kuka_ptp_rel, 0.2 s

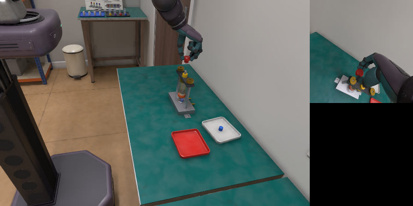R joints -6 44 -13 103 -69 -10 72, 608 -13 191, -1 0 -100, 100 -1 -1, 20, tips 15 29 124, 24 64 126, 6 64 125, -10 43 56, -22 42 51. Torso joints 821. Base. Camera 306 -677 485, 21 78 -59, 97 -23 5

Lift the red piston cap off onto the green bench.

PTP_REL {A1 -6.45, A2 6.74, A3 -3.73, A4 -3.89, A5 8.74, A6 -1.15, A7 -1.91}
GRIP(4.7)
